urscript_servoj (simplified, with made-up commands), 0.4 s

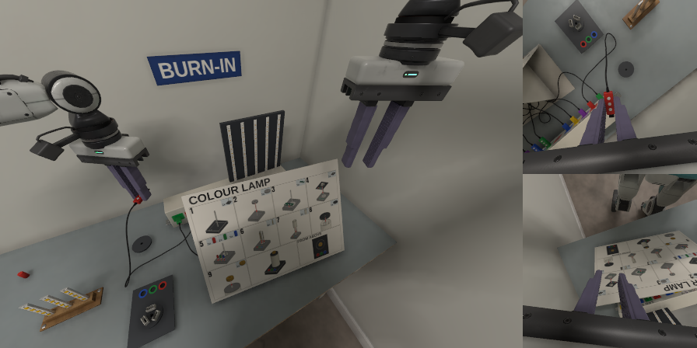R joints 133 39 -110 96 124 -95 53, 429 -190 356, -1 0 -100, 0 100 0, 32. L joints 115 57 -113 97 103 -87 31, 471 324 209, 0 0 -100, 12 99 0, 16. Torso joints 382. Base. Head 0 41. Camera 154 0 559, 75 0 -66, 0 -100 0
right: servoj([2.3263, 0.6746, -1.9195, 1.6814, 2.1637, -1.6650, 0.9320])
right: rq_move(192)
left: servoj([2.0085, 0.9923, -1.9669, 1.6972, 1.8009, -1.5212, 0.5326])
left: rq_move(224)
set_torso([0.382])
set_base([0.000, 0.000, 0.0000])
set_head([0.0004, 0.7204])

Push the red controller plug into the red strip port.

right: servoj([2.3257, 0.6751, -1.9198, 1.6807, 2.1633, -1.6649, 0.9309])
left: servoj([1.9584, 0.8515, -1.9493, 1.6549, 1.8183, -1.4742, 0.8619])
left: rq_move(255)
set_base([0.000, 0.000, 0.0001])
